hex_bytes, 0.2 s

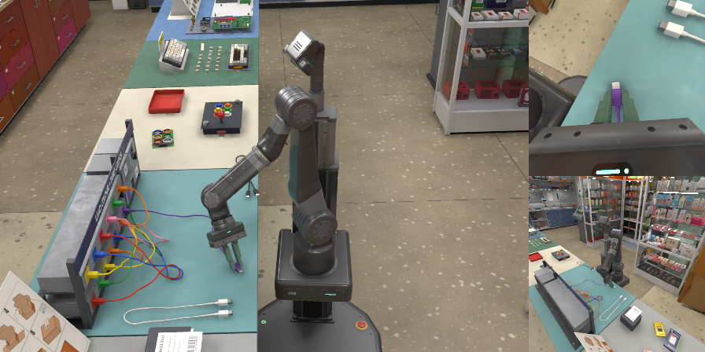R -126 1210 1366, 27 86 -43, -85 0 -53, 15. Base. Camera 1228, -2 54 84, 100 3 0

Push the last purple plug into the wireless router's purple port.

8197FF7407FD80580FFFF800800800
